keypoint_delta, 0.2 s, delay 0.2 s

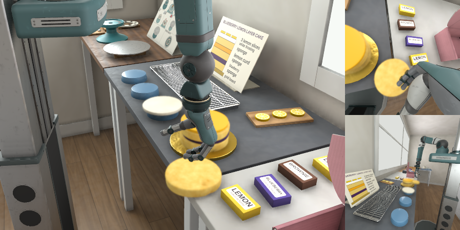R 27 504 786, -53 80 28, 70 61 -37, 64, tips -3 -19 117, 22 60 126, 4 61 126. Camera 1469, -1 46 89, 100 1 0

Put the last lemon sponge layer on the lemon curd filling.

R452502460586503584528498536t500500500i500497499m500496499
